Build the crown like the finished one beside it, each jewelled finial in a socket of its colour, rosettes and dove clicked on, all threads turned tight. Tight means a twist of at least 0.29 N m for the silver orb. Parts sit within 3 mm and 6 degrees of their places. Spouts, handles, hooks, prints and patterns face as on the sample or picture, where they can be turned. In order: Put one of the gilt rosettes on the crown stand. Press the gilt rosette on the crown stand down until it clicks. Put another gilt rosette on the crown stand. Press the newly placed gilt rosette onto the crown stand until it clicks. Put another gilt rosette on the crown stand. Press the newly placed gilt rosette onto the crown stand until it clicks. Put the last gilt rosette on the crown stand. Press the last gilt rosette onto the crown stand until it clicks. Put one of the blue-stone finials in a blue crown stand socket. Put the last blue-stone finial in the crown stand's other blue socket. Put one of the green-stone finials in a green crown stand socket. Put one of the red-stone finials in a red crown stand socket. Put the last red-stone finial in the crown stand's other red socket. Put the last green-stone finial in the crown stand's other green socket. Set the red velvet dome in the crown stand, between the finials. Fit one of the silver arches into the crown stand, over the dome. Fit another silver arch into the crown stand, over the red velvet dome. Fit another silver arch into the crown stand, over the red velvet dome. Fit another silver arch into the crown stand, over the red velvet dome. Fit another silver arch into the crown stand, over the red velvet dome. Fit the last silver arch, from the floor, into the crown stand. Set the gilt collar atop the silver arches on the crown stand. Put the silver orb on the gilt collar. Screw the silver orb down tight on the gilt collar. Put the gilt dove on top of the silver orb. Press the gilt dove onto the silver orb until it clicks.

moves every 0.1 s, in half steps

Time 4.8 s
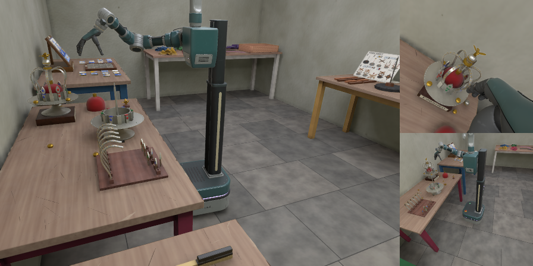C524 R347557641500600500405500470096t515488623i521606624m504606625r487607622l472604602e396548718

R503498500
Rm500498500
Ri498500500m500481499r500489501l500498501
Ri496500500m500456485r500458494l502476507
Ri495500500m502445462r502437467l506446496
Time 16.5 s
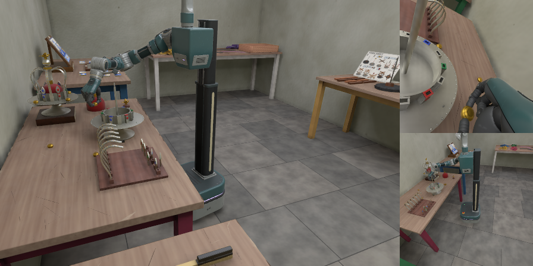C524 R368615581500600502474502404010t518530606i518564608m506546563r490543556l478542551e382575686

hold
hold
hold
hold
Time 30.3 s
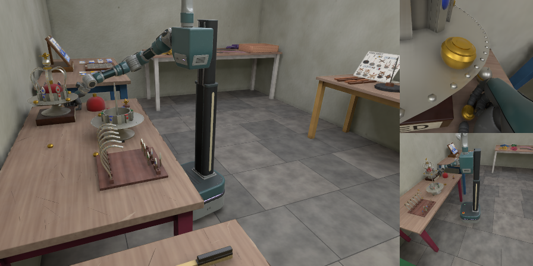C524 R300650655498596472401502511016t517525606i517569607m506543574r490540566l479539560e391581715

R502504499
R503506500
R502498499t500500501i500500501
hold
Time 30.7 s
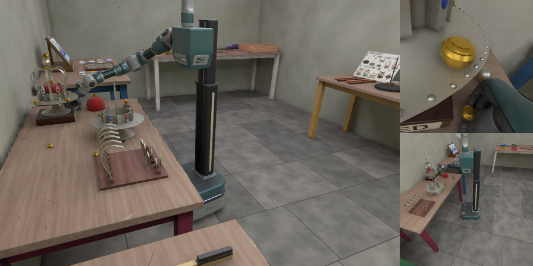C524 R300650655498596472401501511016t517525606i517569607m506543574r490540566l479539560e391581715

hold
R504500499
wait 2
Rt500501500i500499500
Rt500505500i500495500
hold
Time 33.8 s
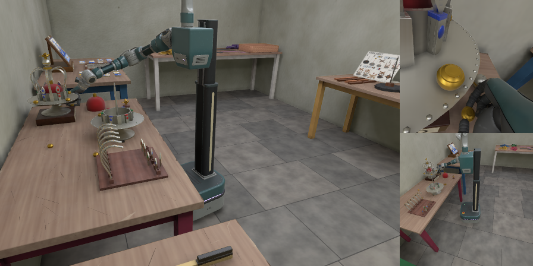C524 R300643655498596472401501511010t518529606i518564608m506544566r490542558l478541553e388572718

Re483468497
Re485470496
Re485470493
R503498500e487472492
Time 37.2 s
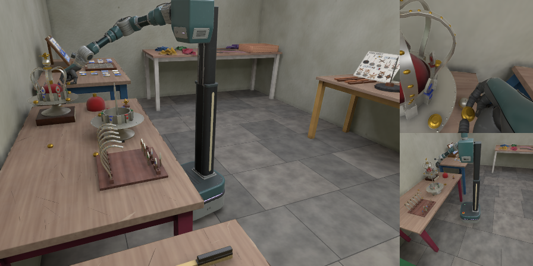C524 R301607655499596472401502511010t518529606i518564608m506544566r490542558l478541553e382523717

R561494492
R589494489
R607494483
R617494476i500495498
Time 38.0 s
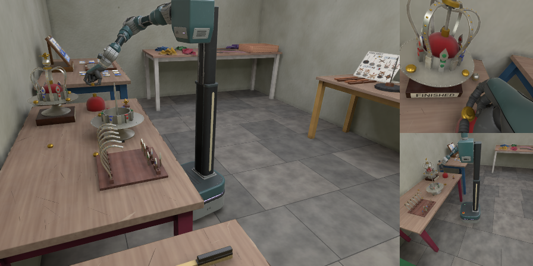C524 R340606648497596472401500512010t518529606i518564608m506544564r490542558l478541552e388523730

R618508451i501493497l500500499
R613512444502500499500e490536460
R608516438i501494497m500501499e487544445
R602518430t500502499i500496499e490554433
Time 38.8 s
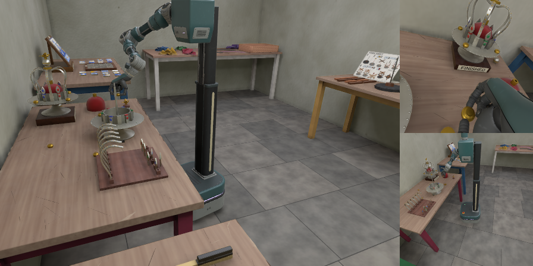C524 R388614618496596473401500512010t518529606i518564608m506544564r490542558l478541552e387545702

R579530412e524558398
R573530414e530550403
R567528419e535542409
R556524431e534532425
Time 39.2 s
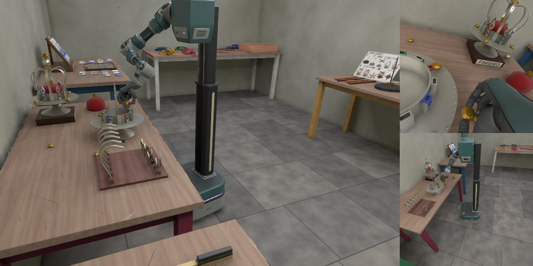C524 R404620599496596474401500512010t518529606i518564608m506544566r490542558l479541553e393557680

R542518446e529524441
R528512464e520514463
R517506480
R508502491
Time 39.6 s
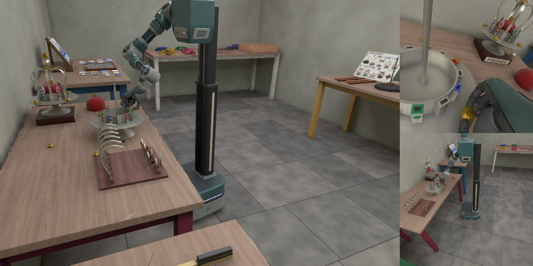C524 R411623590496596474401500512010t518529606i518564608m506544566r490542558l479541553e398561671

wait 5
R503500500
hold
hold
R502502499
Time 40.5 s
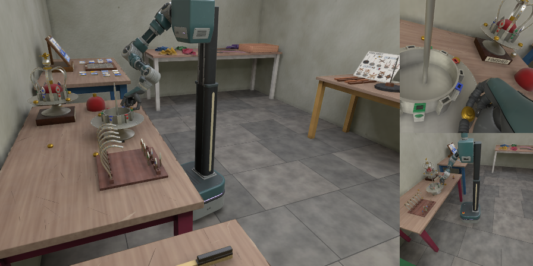C524 R411624590496596473401500512010t518529606i518564608m506544566r490542558l479541553e398561671

R502504499
R503506500
R503506500498500501500
R503504500
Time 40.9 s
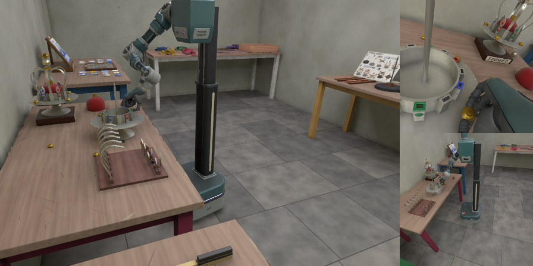C524 R411625590496596473401499512010t518529606i518564608m506544566r490542558l479541553e399561671

R503504500
R503506500
R503506500
R502504499
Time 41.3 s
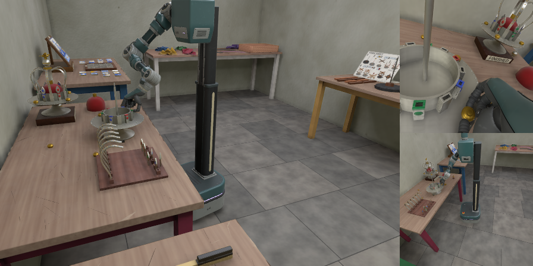C524 R411626590496596473401499512010t518529606i518564608m506544566r490542558l479541553e399562671

R502504499
R503504500
R503504500
R503506500
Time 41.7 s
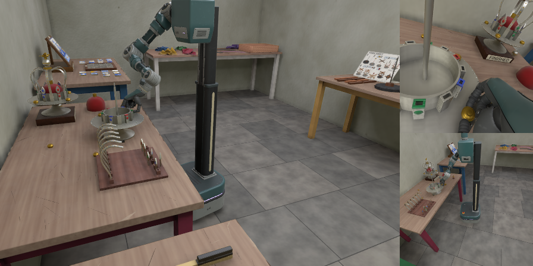C524 R411627590496596473401499512010t518529606i518564608m506544566r490542558l479541553e400562671

R503506500
hold
R503498500t500502500
hold
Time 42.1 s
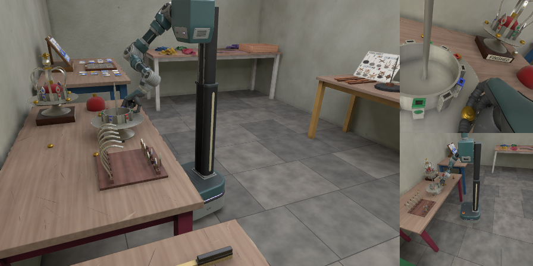C524 R411627590496596473401499512010t518529606i518564607m506544566r490542558l479541553e400562672

R502500499m500500499r500500499l500500499
hold
hold
hold
Rt500501499i500498499
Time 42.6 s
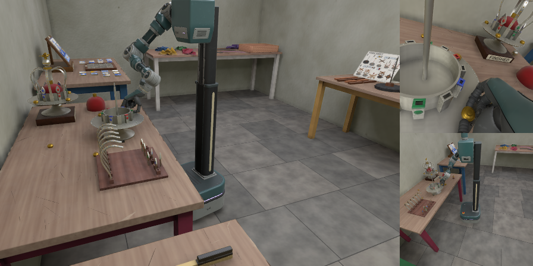C524 R411627590496596473401499512010t518529606i518564607m506544565r490542558l478541552e400562671

R503498500t500501500i500499500
Rt500499500i500501500
Rt500498500i500501500
R502494499t500497500i500502499
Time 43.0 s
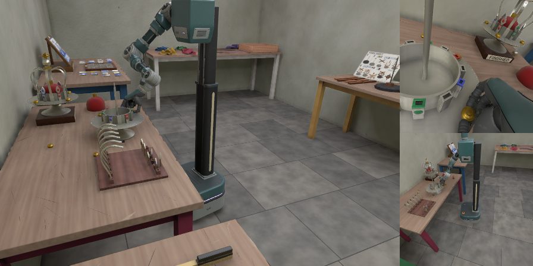C524 R411627590496596473401499512012t518528607i518566608m506544565r490542558l478541552e400562672

R504486499t500496501i500503500
R506478498507500500500t500497500i500503500
R510476497513500498500t499499499m500499504r500500503l501499502
R519482496524500495500t499500499m500500506r500500504l501498503
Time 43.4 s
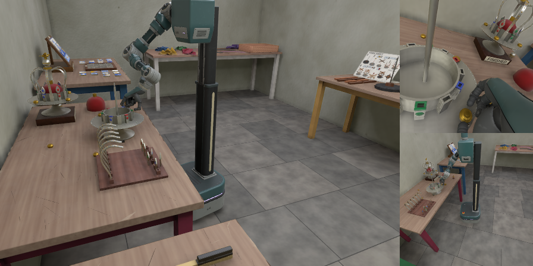C524 R412623590497597477401500512017t518524607i518569608m506544565r490542558l478540553e399561670

R525490497532500493500t499500500i499501500m500499507r500499503l500499505
R524500495531500495500m500500505r500500502
R519508499522500496500m500500503r500500502l500500503
R510512500513500498500m500500502r500500502
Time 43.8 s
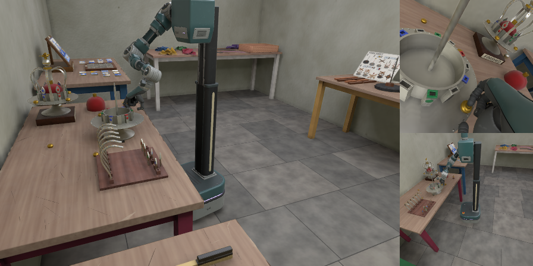C524 R416623590501600496401501512017t517524606i517570608m506543573r490541562l478539557e403562661

R504512502r500500502l501500502
R503514500i500500501m500500501r500500502
R503516500
R504516502r500499501
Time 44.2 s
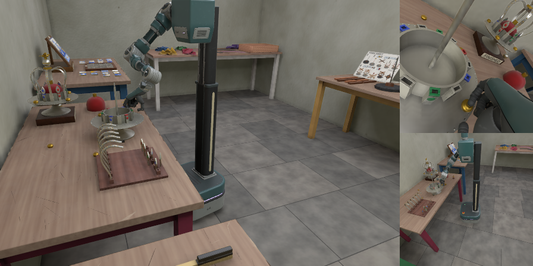C524 R416624590501600500401501512016t517524606i517568605m506543574r490541565l479539559e403562660

R507516502i499502504r500499501e498500501
R507516502
Ri499502505
hold
Ri499503506
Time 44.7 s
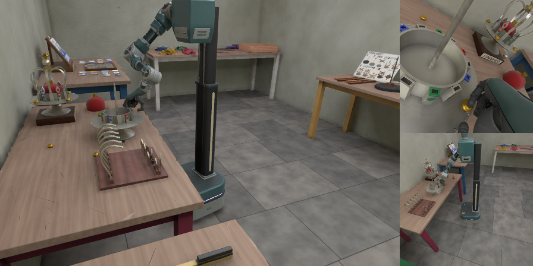C524 R416624590500600500401500513017t517524606i517568605m506543574r490540566l479539559e403561660

R506514501
R506500501
R506484501i499504506
R504458502
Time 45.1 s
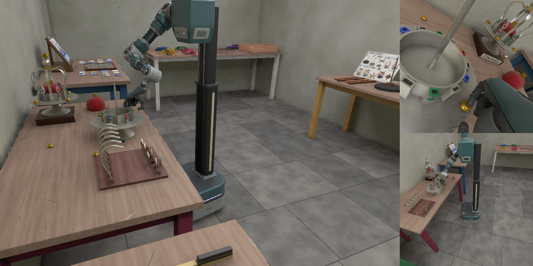C524 R417622590501600501401501512018t517524606i516572611m506543574r490540566l479539559e403561660

R501432502i500501500
R503414500i500498497e475472493
R503406498i501498496e457438475
R502400496500500500500e440396455
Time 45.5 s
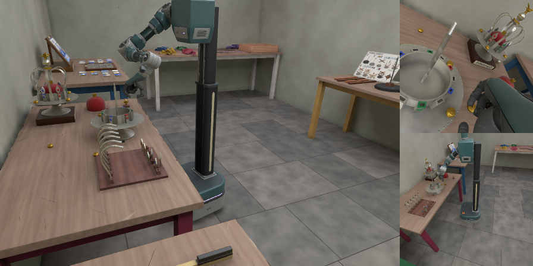C524 R417603590501600500401501512017t517524607i517570608m506543574r490540566l479539559e397554658

R502402499i500499499e440376452
R503408500e455382459
R504416499e469402471
R504438499e481430481
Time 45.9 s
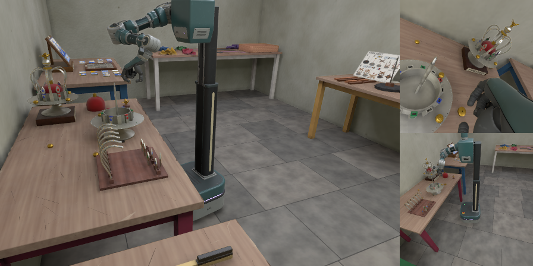C524 R417585590501600500401501512017t517524607i517569608m506543574r490540566l479539559e387530649

R502460499e490456490
R502482499e495478496
Re499492498
hold
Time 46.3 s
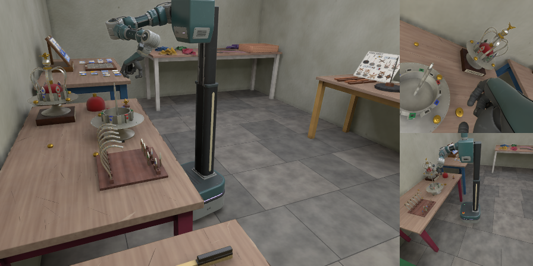C524 R417580590501600500401501512017t517524607i517569608m506543574r490540566l479539559e385524647

hold
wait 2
B502501502
B507504509
B514508520
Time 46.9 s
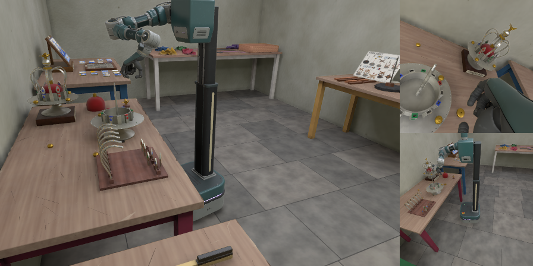C524 R417580588501600500401501510017t517524607i517569608m506543574r490540566l479539559e385524645

R502500496 B521512531
B528516541
B534520549
B539524556
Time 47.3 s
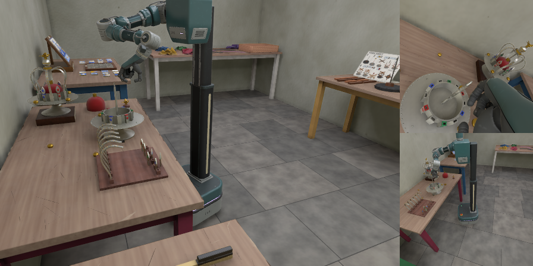C524 R420580568501600500400501499017t517524607i517569608m506543574r490540566l479539559e382524620

B542526562
B545528567
B547530570
B549531572
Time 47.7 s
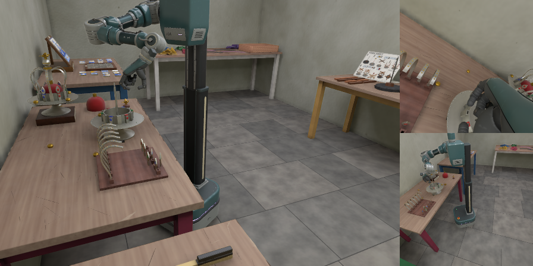C524 R434580529501600500403501477017t517524607i517569608m506543574r490540566l479539559e384524577

B549531572
B548530571
B546529569
B544527565
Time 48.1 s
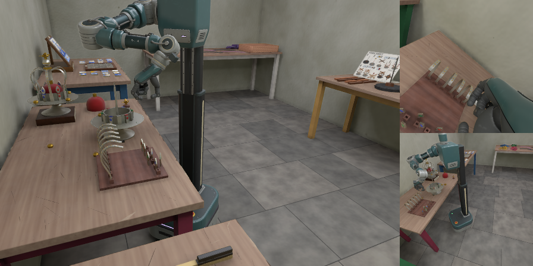C524 R455580496501600501410501456017t517524607i517569608m506543574r490540566l479539559e396524532

B540524559
B535521551
B529518543
B524514534
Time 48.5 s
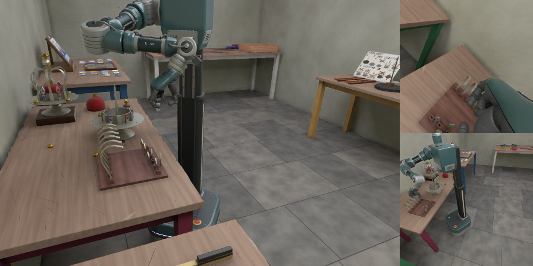C524 R472580478501600501417501445017t517524607i517569608m506543574r490540566l479539559e411524501

B517510525
B510505515
hold
hold
